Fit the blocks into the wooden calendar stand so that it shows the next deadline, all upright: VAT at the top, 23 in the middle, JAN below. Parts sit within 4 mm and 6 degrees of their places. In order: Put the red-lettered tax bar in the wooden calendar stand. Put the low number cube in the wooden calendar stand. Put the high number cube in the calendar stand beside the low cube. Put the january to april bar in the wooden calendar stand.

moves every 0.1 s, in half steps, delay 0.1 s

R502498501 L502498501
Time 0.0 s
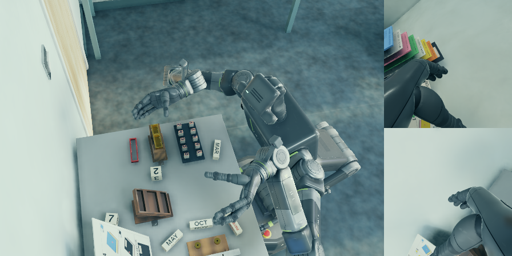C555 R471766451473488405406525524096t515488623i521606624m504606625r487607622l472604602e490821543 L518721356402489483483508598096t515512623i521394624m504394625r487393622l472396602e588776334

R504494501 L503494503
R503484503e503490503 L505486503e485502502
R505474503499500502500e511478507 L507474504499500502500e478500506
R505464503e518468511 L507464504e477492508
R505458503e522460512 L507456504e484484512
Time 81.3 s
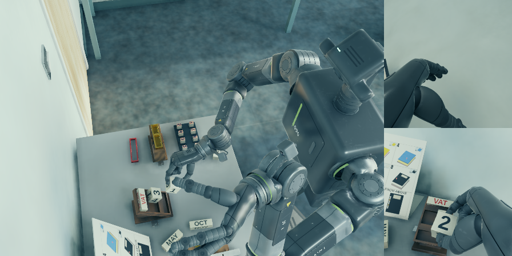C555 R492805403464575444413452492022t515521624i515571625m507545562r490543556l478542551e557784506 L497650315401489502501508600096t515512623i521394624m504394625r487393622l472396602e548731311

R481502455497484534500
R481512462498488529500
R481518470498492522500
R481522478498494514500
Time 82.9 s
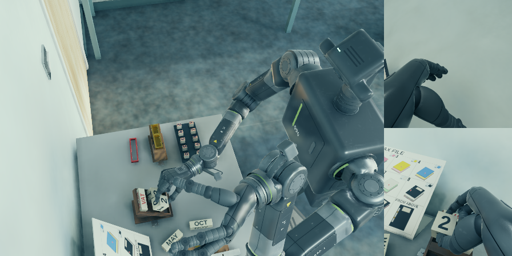C555 R483812391452562437430430484022t515521624i515571625m507545562r490543555l478542551e563793492 L497650314401489502501508600096t515512623i521394624m504394625r487393622l472396602e548731311

R492510506
R493512502
R498508501
R503506503
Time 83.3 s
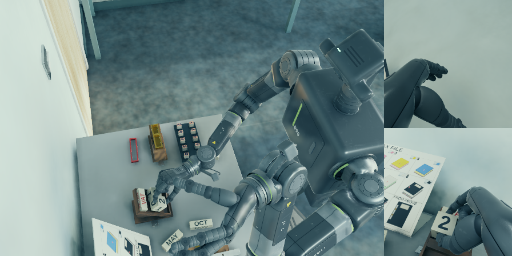C555 R481814392452561437430430485022t515521624i515571625m507545562r490543555l478542551e564794491 L497650314401489502501508600096t515512623i521394624m504394625r487393622l472396602e548731311

R501502502502500492500
R496500499503500482500
R492500500504500476500
R490502497506500479500
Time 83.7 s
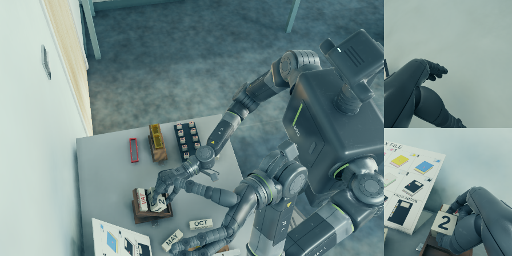C555 R480815392457565438425435484021t515522624i515571625m507545562r490543555l478542551e558791493 L498650314401489502501508600096t515512623i521394624m504394625r487393622l472396602e548731311

R492504498504500486500
R492504498
R496502499501500498500
hold
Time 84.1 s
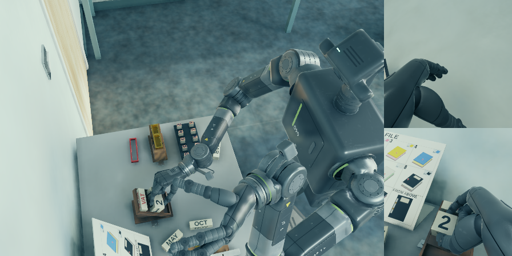C555 R479816392462570439420442483021t515522624i515571625m507545562r490543555l478542551e553788494 L497650314401489502501508600096t515512623i521394624m504394625r487393622l472396602e548731311

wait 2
Rt501512498i502487497
Rt500504499i500495499
Rt500499500i500501500
R502498501t500499500i500502500
Rt500499500i500502500
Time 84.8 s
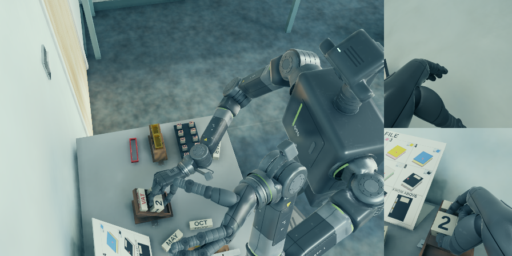C555 R479816391462570439420442483025t515519624i515574625m507545562r490543555l478542551e553788494 L497650314401489502501508600096t515512623i521394624m504394625r487393622l472396602e548731311

Rt500498500i500502500
Rt500495500i500505500m500499502r500499501l500499501
Rt500493500i500507500m500499506r500499502l500499504
Rt500495500r500498506l500499503
Rm500500506r500499504l501499505
Rm499500506r500499506l501499504
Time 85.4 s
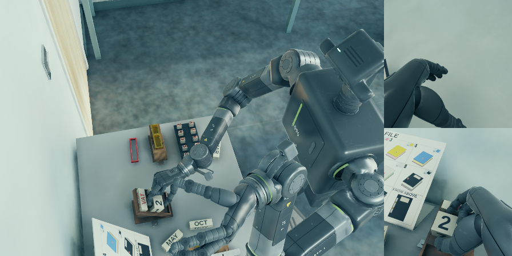C555 R478816391462570439420442483034t514513624i515580625m507544568r490541560l478540554e553788494 L497650314401489502501508600096t515512623i521394624m504394625r487393622l472396602e548731311

Rr500499505l501499504
R504496501m500500503
R511484507r500500502
R521470516m500500501r500500501l500500501
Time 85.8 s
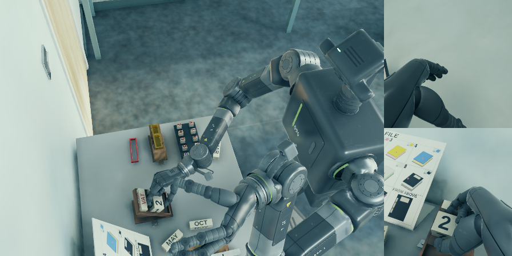C555 R479816391462570439420442483035t514513624i515581625m506544573r490540565l479539559e553788494 L497650314401489502501508600096t515512623i521394624m504394625r487393622l472396602e548731311

R537458531505496503500
R550458545513492506500e494460569
R558472553524488511500e494452575
R558490555529486514500e498452570
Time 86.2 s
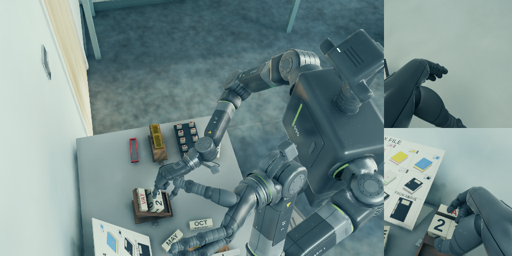C555 R486809398462572442422441477035t514513624i515581625m506544574r490540566l478539560e552781506 L497650314401489502501508600096t515512623i521394624m504394625r487393622l472396602e548731311

R556506553533484515500
R554510552533482515500
R554510552533482515500
R556510554535482516500
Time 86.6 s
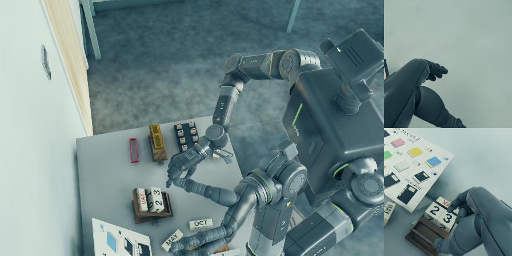C555 R496810409460580455432441456035t514513624i515581625m506544574r490540566l478539560e554773518 L497650315401489502501508600096t515512623i521394624m504394625r487393622l472396602e548731311

R556510553535484516500
R556510553535484516500
R557510551533484515500
R556510553533482515500e512454539
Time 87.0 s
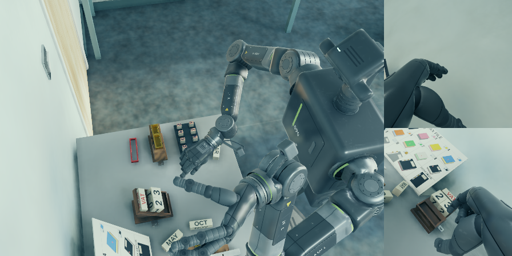C555 R507813420455584469444447436035t514513624i515581625m506544574r490540566l478539560e557765526 L497650315401489502501508600096t515512623i521394624m504394625r487393622l472396602e548731311

R556512553533482515500e513454537
R556512554535484516500e514458533
R556512553535484516500e519462530
R557512551535484516500e519464528
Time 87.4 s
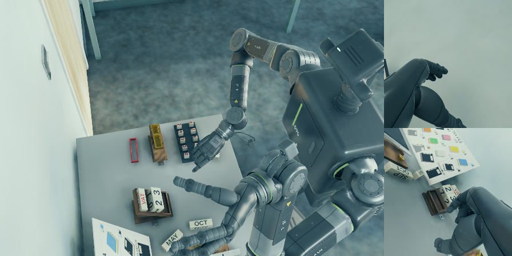C555 R517815431449584483457458420035t514513624i515581625m506544574r490540566l478539560e560757533 L497650315401489502501508600096t515512623i521394624m504394625r487393622l472396602e548731311

R556512553533484515500
R556512553533484515500
R554512552533484515500
R555512550535482516500
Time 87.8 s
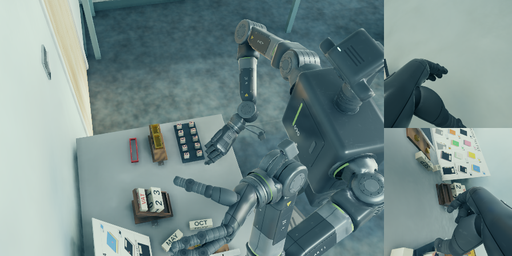C555 R528817442441581496470474408035t514513624i515581625m506544574r490540566l478539560e564750538 L497649315401489502501508600096t515512623i521394624m504394625r487393622l472396602e548731311

R551512549531484515500
R547510542527486514500
R536510535522490510500
R530508527519492507500
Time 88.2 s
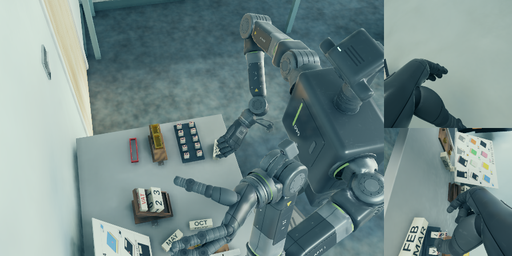C555 R537819451433574505482491402035t514513624i515581625m506544574r490540566l478539560e567746541 L498649315401489502501508600096t515512623i521394624m504394625r487393622l472396602e548731311

R521504520515494506500
R519504515511496505500
hold
R503500503
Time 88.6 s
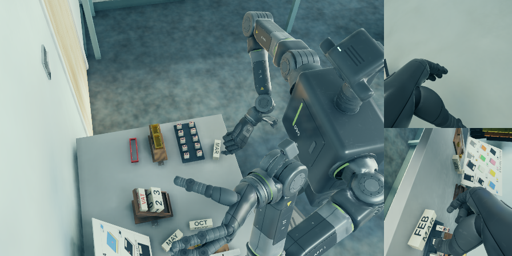C555 R541821455430571509486499401035t514513624i515581625m506544574r490540566l478539560e569745541 L498649315401489502501508600096t515512623i521394624m504394625r487393622l472396602e548731311

R500498500
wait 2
R496506501t500495500i500505500
R491512504502498501500t500489500i500511500
R486518505t501484500i501516500
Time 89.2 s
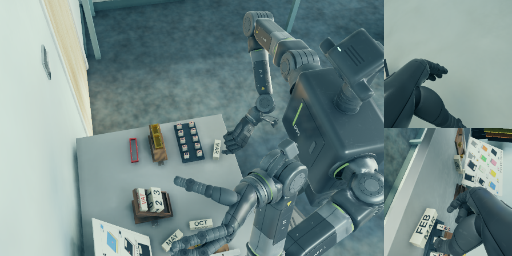C555 R541821456430571509486499401038t514510624i515584625m506544574r490540566l478539560e569745541 L498649315401489502501508600096t515512623i521394624m504394625r487393622l472396602e548731311

R484518504t501482499i501517499
R485520502
R487520503
R489522501t500498500
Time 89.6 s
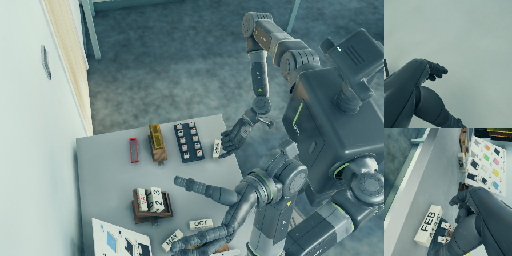C555 R538825457430571509487500401067t515491623i516602625m506544574r490540566l478539560e568746541 L498649315401489502501508600096t515512623i521394624m504394625r487393622l472396602e548731311

R489522501
R490520499
R490516499
R492512500
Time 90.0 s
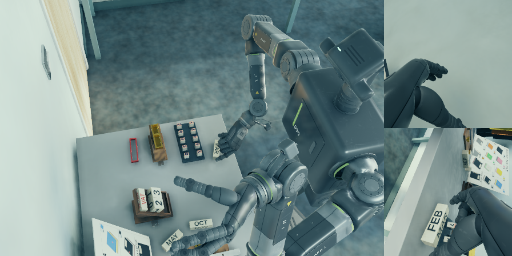C555 R536830457430571509487500401068t515490624i516603625m506544574r490540566l478539560e568748540 L498649315401489502501508600096t515512623i521394624m504394625r487393622l472396602e548731311

R494510500
hold
hold
hold
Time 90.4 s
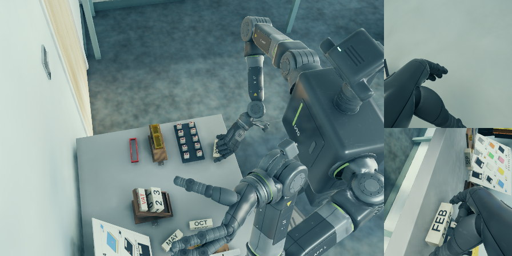C555 R535832457430571509487500401068t515490624i516603625m506544574r490540566l478539560e568749539 L498649315401489502501508600096t515512623i521394624m504394625r487393622l472396602e548731311

hold
hold
R500500500
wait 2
R501498498
hold
Rt500508501i499491501
Rt500514501i499485501
Rt500513500
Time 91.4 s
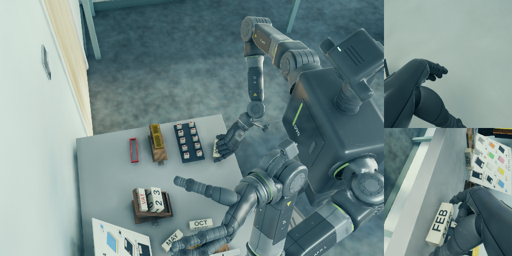C555 R535832457430571509487500401061t515495624i515597625m506544574r490540566l478539560e568749539 L498649315401489502501508600096t515512623i521394624m504394625r487393622l472396602e548731311

Rt500501500i500499500
Rt500504501i501496501m500500499r500500499l501500499
Rt500509502i501490502m500500497r500500497l501500497
Rt500511501i501489501
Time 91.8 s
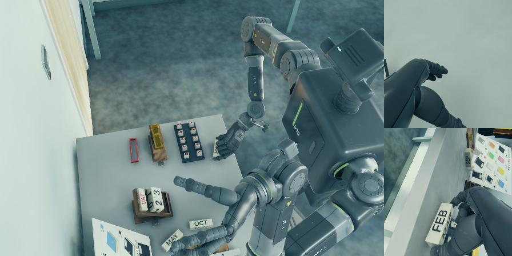C555 R535832457430571509487500401054t515499625i515592626m506544574r490540565l479539559e567749539 L498649315401489502501508600096t515512623i521394624m504394625r487393622l472396602e548731311

Rt500512501i500489501m500500497r500500497l501500497
Rm500500497r500500497l501500497
Rm500500497
Rm500500497r500500497l500500498
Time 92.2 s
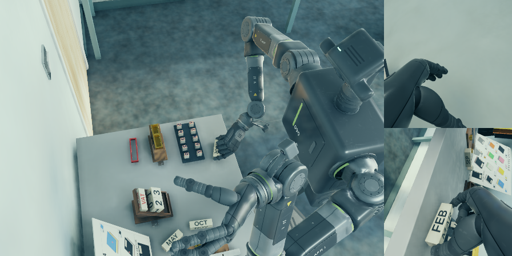C555 R535832457430571509487500401052t515500625i515592626m506544569r490540561l479539555e568749539 L498649315401489502501508600096t515512623i521394624m504394625r487393622l472396602e548731311

R501496498t500513500i501486500m500500497r500501497l500500498
R504478499t500516500i501484500m500500497
R507458496499500498500i501483500m500500497r500501498l500501498
R505450489492506492500t501517501m500500497
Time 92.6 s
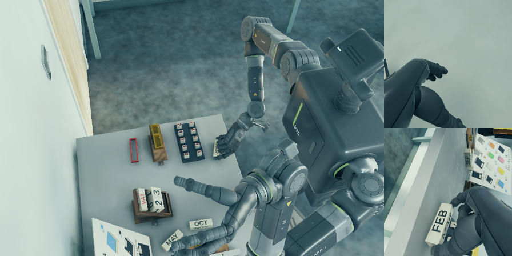C555 R535829457430571509487500401052t515500625i515591626m506544566r490541558l479539553e568747540 L497649315401489502501508600096t515512623i521394624m504394625r487393622l472396602e548731311

R499454481485514488500m500501498r499501498
R492470477478522482500
R488484474475524479500m500501499r499501499l500501499
R485494471473526478500
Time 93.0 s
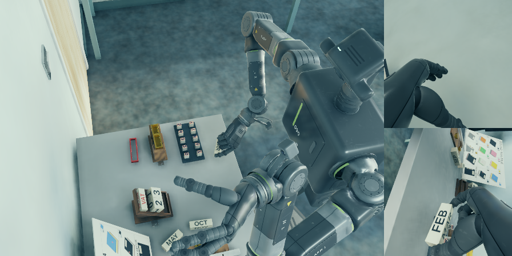C555 R535822454438578508477491403052t515500625i515591626m506545563r490542556l479540552e567745541 L498649315401489502501508600096t515512623i521394624m504394625r487393622l472396602e548731311

R485496473473526478500e486516490
R485498473472524480500
R485498473473524478500
R486498474475524479500
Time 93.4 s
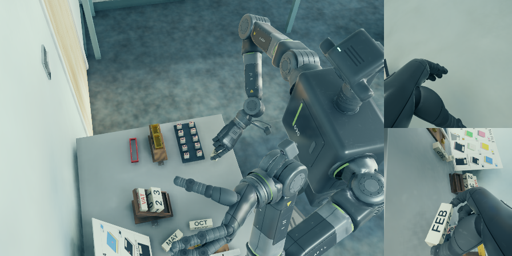C555 R532823448451587502459478411053t515500625i515591626m506545563r490542556l478541551e565749539 L497650315401489502501508600096t515512623i521394624m504394625r487393622l472396602e548731311

R484496475475526479500
R486496475472526480500
R484496475472524480500
R486498475473524478500
